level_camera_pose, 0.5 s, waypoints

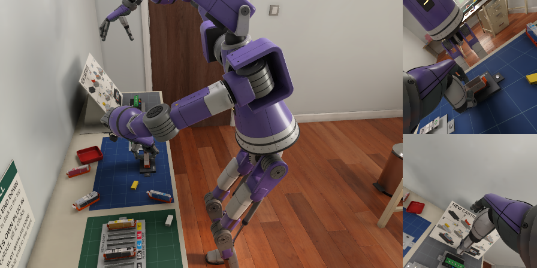R -350 344 1330, 0 100 0, -99 0 -17, 96, tips 15 -12 123, 21 106 124, 4 106 125, -13 107 122. L -197 750 1002, 5 100 1, -99 6 -16, 6, tips 18 -32 106, 18 -62 108, 6 -44 66, -10 -41 59. Base. Camera 773, 2 52 85, 100 -4 0
R412586582500600500401500483096t500500500i500500500m500500500r500500500 L451688501505600501401506484006t500500500i500500500m500500500r500500500 B500500500

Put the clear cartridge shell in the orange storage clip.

L451688501503600501401503484008t500502501i500499500
